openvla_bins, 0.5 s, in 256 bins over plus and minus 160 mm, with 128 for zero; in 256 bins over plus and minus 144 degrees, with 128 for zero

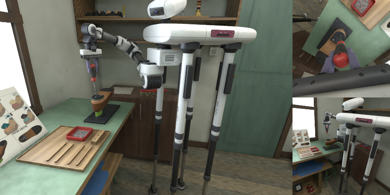R -319 -162 969, -4 93 38, -75 23 -63, 32. Base. Camera 521, 2 -94 -35

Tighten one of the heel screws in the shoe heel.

129 128 129 127 181 148 52 128 128 128
